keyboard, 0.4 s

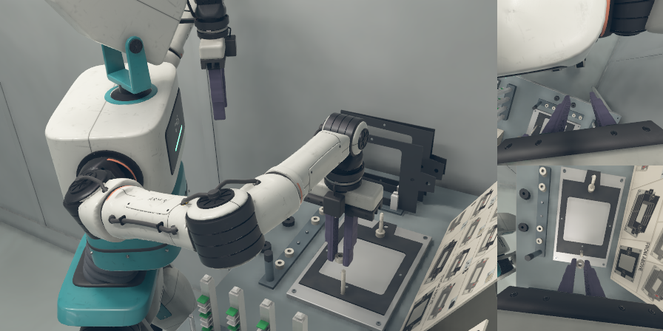R 123 720 809, 0 100 0, 85 1 -53, 19. L -98 559 1123, 0 100 0, 2 0 100, 48. Base. Camera 828, -3 53 84, 100 6 0

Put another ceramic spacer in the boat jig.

R> d1 f5 s2 x9
